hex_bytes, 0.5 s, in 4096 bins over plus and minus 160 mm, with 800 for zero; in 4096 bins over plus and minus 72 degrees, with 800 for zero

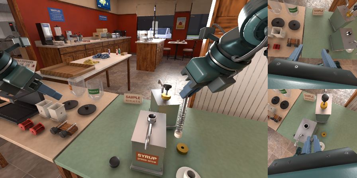R 151 162 300, -19 85 50, 93 0 36, 9. L -269 183 338, 29 80 52, 88 -1 -48, 64. Base. Head 11 26. Camera 497, 0 44 90, 100 0 0

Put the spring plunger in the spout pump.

C4567486C8417F67A9FFF8008008008008008006A3800800800800800
